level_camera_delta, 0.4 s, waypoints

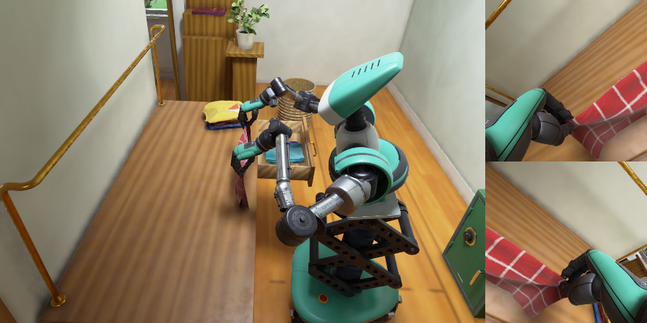R 34 764 1307, -12 99 1, -99 -12 8, 0, tips 15 45 122, 22 56 125, 3 53 124, -12 46 121, -28 51 109. L 12 765 998, -11 99 1, 99 11 -8, 0, tips 16 -40 123, 21 -53 126, 4 -49 124, -12 -44 120, -27 -49 109. Base. Camera 1737, 1 59 81, 100 -2 0

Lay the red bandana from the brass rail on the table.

R477537502499500492500t503522488i498484493m501494497r500500500l500500500 L477537501500500492501t502475488i498520491m501506497r500499500l500500500 B500500500
